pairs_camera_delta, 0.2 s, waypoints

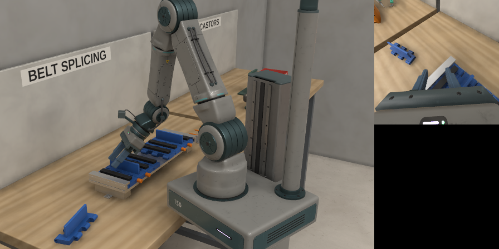R -250 124 1515, -65 75 8, -33 -37 87, 44. Base. Camera 802, 0 -93 -36

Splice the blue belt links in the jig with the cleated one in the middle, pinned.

position x=-15 y=+13 z=-30 rotation rx=+0.4 ry=-8.7 rz=-3.8 | base forward=+0 left=+0 turn_left=+0.0
